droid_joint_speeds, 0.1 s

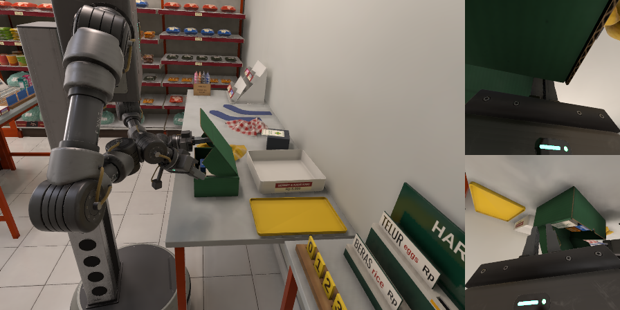R joints -16 46 -63 141 50 -48 -25, 298 -211 133, 69 26 -68, -60 73 -32, 15. L joints -5 14 -74 94 68 12 10, 385 74 132, 98 -14 12, 14 99 0, 2. Torso joints 898. Base. Camera 181 -997 635, 25 85 -47, 97 -25 5

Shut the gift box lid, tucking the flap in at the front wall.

[1.19, 0.81, -0.61, -0.11, -1.43, -0.22, 1.97, 0.86, 0.02, -0.03, 0.00, -0.02, -0.01, -0.02, -0.01, 1.00, 0.000, 0.000, 0.000, 0.00]
